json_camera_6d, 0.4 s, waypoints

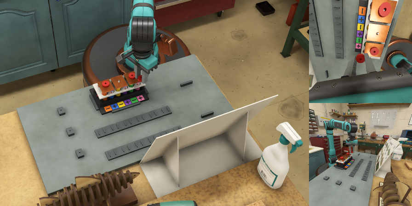R -48 -93 1744, -4 64 77, -71 -56 43, 25. Base. Camera 1411, 5 -64 -77
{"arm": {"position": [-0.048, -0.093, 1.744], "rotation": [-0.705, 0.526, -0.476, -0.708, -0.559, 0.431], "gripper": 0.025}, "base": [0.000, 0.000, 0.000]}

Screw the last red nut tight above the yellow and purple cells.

{"arm": {"position": [-0.129, -0.096, 1.751], "rotation": [-0.322, 0.720, -0.614, -0.946, -0.276, 0.171], "gripper": 0.000}, "base": [0.000, 0.001, 0.000]}
